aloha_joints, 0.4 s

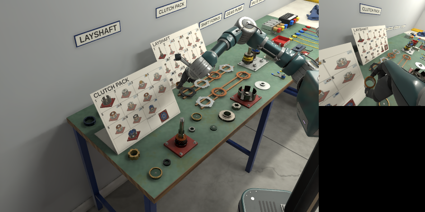R joints 118 25 -117 89 -101 104 -14, 623 -171 203, 46 -9 -88, -20 -98 0, 19, tips 15 22 124, 15 68 125, 6 45 63, -10 42 57, -22 42 51. Torso joints 650. Base. Camera 610 920 930, 8 -78 -62, -100 -10 -1
[2.057, 0.438, -2.037, 1.555, -1.767, 1.818, -0.252, 0.20, 0.015, 0.022, 0.124, 0.015, 0.068, 0.125, 0.006, 0.045, 0.063, -0.010, 0.042, 0.057, -0.022, 0.042, 0.051, 0.650, 0.000, 0.000, 0.000]

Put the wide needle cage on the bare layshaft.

[2.067, 0.168, -2.050, 1.432, -1.604, 1.829, -0.135, 0.04, 0.016, 0.036, 0.121, 0.017, 0.056, 0.122, 0.006, 0.045, 0.063, -0.011, 0.042, 0.057, -0.021, 0.041, 0.052, 0.650, 0.000, 0.000, 0.000]
